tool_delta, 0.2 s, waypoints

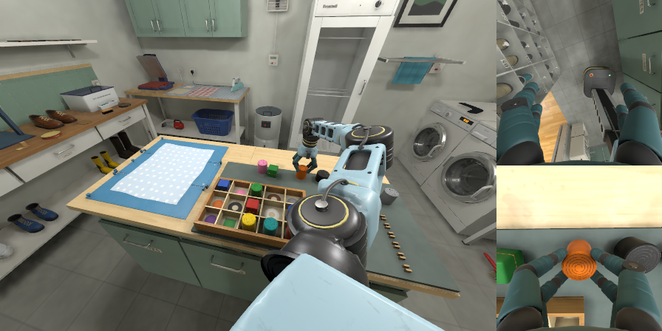R 268 513 628, 0 100 0, 97 0 -23, 30, tips 19 -24 130, 19 23 130, -19 23 130, -19 -24 131. L -433 245 -149, 0 100 0, 54 0 84, 112, tips 19 66 131, 19 -66 131, -19 -66 131, -19 66 131. Base. Head -57 38. Camera 584, 0 62 78, 100 0 0

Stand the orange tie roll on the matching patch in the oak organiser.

R499498476500500500485t500510497i500482494m500481494r500520493 L500500500 B500500500 E500500
